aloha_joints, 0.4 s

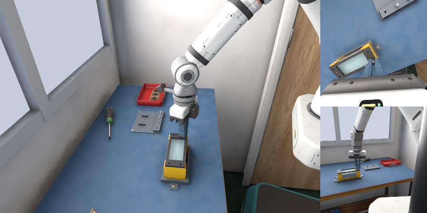R joints -32 36 103 0 41 37, 516 281 884, 0 0 -100, -10 -100 0, 7. Torso joints 493. Camera 318 852 1371, 38 -76 -54, -90 -43 -3
[-0.552, 0.635, 1.798, -0.003, 0.714, 0.653, 0.07, 0.493]

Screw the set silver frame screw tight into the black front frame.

[-0.553, 0.635, 1.799, -0.003, 0.712, 1.666, 0.00, 0.493]
